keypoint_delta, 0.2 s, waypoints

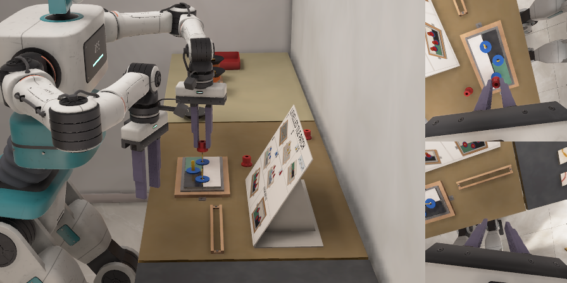R -153 711 1433, 0 100 0, -41 0 -91, 51. L -36 744 1768, 0 100 0, -99 0 17, 21. Base. Camera 822, 0 39 92, 100 1 0

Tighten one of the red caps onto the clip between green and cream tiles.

R500500500 L500505499509499498490499504 B500500500
